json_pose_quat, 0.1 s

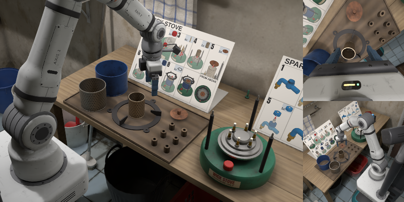R 540 -32 158, 1 -1 -100, -59 -81 0, 84. Base. Camera -295 -703 884, 63 50 -60, 64 -76 4
{"arm": {"position": [0.540, -0.032, 0.158], "rotation": [0.003, 0.951, -0.310, 0.006], "gripper": 0.084}, "base": [0.000, 0.000, 0.000]}

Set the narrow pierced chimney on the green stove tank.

{"arm": {"position": [0.521, 0.013, 0.142], "rotation": [0.003, 0.951, -0.310, 0.005]}}
